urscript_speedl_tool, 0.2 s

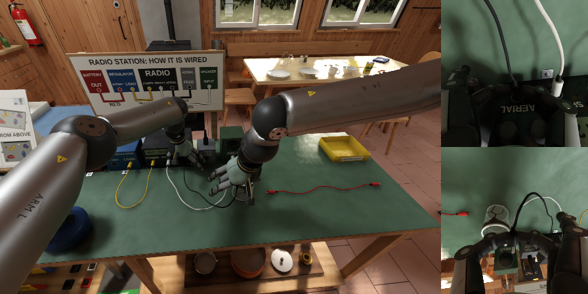R 47 465 379, -15 94 32, -98 -9 -18, 7, tips 0 -15 129, 23 78 145, 0 10 131, -23 77 145. L -156 575 578, 2 99 13, -99 0 13, 15, tips 0 19 128, 23 -81 144, 0 -14 130, -23 -80 144. Base. Camera 615, 0 64 77, 100 0 0

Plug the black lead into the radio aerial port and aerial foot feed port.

speedl(in_tool([-0.019, 0.013, 0.018, -0.09, 0.04, 0.04]), a=5) # right
rq_move(255) # right
set_thumb([0.000, 0.000, 0.000]) # right
set_index([0.000, 0.000, 0.000]) # right
set_middle([0.000, 0.000, 0.000]) # right
set_ring([0.000, 0.000, 0.000]) # right
speedl(in_tool([0.031, -0.011, -0.078, 0.00, 0.00, 0.00]), a=5) # left
rq_move(198) # left
set_thumb([0.000, 0.004, 0.000]) # left
set_index([0.000, -0.045, -0.026]) # left
set_middle([0.000, -0.007, 0.000]) # left
set_ring([0.000, -0.035, -0.021]) # left
set_base([0.000, 0.000, 0.00])
